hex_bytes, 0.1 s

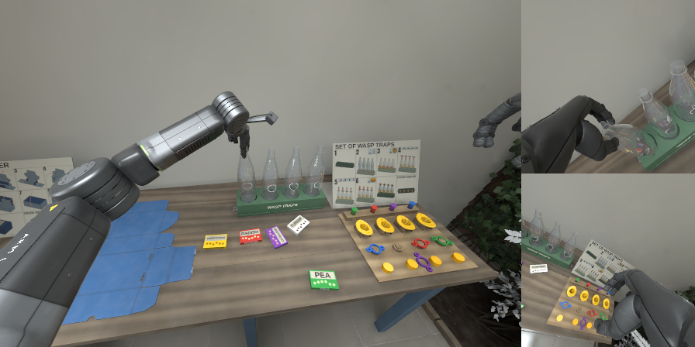R 439 163 294, 0 100 0, 9 0 100, 52, tips 15 13 124, 24 80 125, 7 80 125, -10 40 66, -21 39 59. L -59 322 570, 0 99 13, 1 13 -99, 23, tips 16 -26 124, 24 -64 126, 6 -64 126, -10 -43 56, -22 -42 51. Base. Head 0 36. Camera 644, 0 59 80, 100 0 0

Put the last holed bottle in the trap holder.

8047FD7FE8008008007648008008008008008008008008008008008008008008008047B18487AF7EF802EB8800800800800800800800800800800800800800800800800800800800800
